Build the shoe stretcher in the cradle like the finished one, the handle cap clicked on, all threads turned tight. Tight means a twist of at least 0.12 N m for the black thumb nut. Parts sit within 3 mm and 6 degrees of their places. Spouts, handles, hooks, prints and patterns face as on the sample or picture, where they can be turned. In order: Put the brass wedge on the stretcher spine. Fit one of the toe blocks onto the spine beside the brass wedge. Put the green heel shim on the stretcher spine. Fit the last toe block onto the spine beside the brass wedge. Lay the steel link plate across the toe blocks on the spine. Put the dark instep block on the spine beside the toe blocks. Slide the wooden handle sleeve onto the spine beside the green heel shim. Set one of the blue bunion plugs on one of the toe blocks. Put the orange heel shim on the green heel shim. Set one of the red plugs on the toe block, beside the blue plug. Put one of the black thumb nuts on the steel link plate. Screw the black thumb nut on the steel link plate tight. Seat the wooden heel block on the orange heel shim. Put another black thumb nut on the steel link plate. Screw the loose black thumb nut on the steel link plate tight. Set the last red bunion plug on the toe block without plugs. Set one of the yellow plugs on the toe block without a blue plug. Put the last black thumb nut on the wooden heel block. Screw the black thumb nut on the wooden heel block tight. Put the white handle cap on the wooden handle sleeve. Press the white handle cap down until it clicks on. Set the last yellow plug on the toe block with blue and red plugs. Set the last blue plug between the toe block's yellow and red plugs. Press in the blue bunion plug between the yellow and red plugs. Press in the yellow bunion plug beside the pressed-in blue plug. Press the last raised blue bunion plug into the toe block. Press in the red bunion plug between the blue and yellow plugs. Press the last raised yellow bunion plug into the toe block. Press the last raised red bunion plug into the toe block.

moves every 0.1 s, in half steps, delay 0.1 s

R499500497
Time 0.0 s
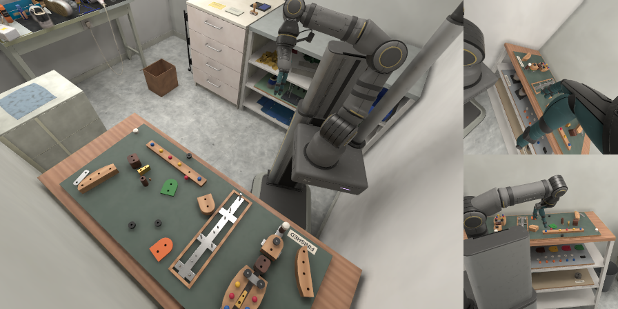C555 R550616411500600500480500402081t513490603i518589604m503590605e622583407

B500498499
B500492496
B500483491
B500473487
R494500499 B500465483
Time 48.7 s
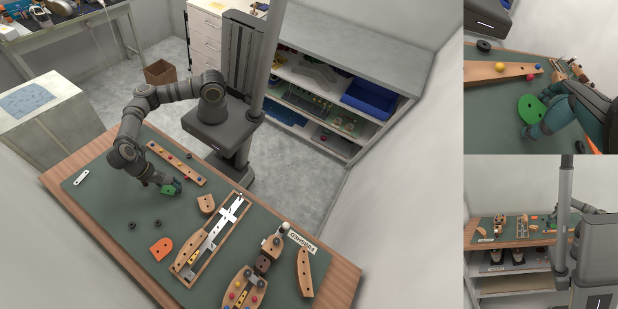C555 R455685341503600503598498479062t513502604i518576605m503577605e426649420

hold
hold
Rt500505500i500494500m500495500
R500500500
Rt500505500
Rt500505500i500495500m500495500
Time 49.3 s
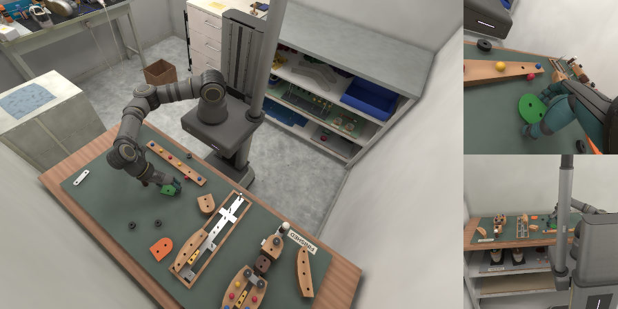C555 R454685341502600503598498479055t513505604i518572605m503573605e426649420

Rt500505500i500495500m500495500
Rt500505500i500495500m500495500
Rt500500501i501500500m500495500
Rt500499500i500501500m500495500
Rt500502500i500499500m500499500
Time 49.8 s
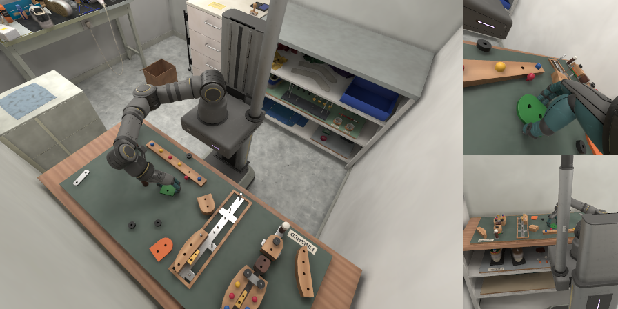C555 R455685341502600503598498479050t513506605i518569605m503569606e426649420

Rt500508500i500496500
Rt500513499i500493499m500498499
Rt501513499i500493499m500497499
Rm500496499
Ri499493499
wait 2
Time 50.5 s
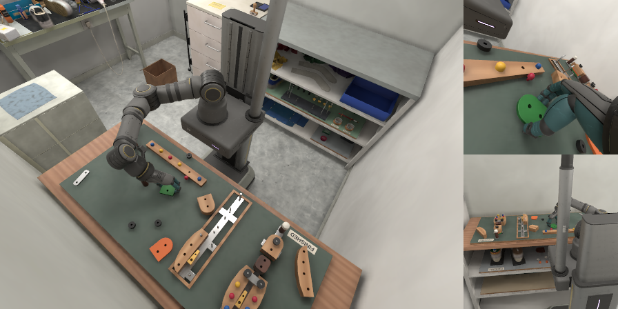C555 R454685341502600503598498479048t513507604i518567605m503568605e426649420

R500496500
R502490499
R509472496499502498500
R522454490499504498500
R548434478500510500500e505476478
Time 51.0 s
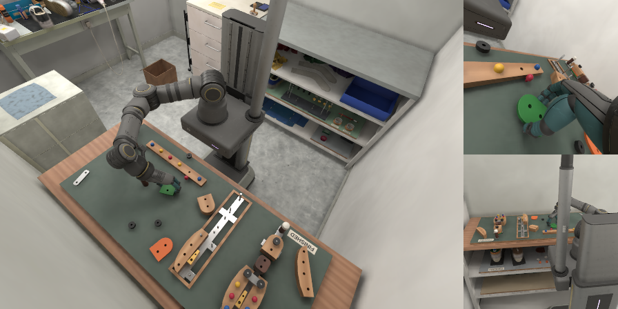C555 R455683341503600503598498479048t513507604i517568605m503568605e426648420

R575422466500516500500
R603424453500524500500
R619436445500528500500
R628458441500528500500e527462439
R633476440499528498500e534468435
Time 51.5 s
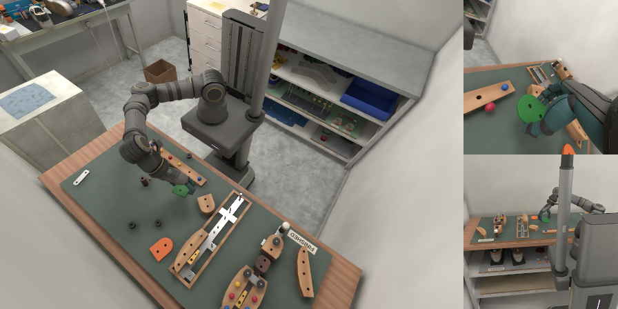C555 R473668333502600503594499466048t513507604i517568605m503568605e428640412

R633492440499528498500t500512499i500493500e540472433
R627502442499528498500e544472436
R611508450499526498500e544472443
R588510460499520498500e541480452
R557508475499514498500e529488467
